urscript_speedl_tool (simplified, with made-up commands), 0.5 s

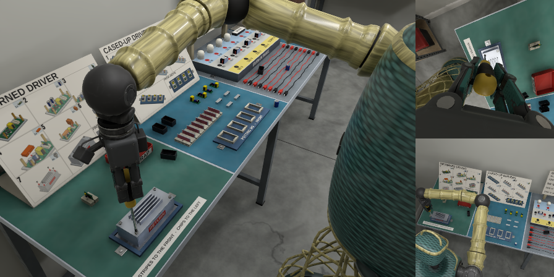R -156 509 472, 0 100 -1, -40 1 92, 31. Base. Camera 726, 2 62 78, 100 -3 0

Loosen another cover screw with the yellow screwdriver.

speedl(in_tool([0.002, 0.002, -0.048, 0.00, 0.02, 1.14]), a=5)
rq_move(197)
set_base([0.000, 0.000, 0.000])
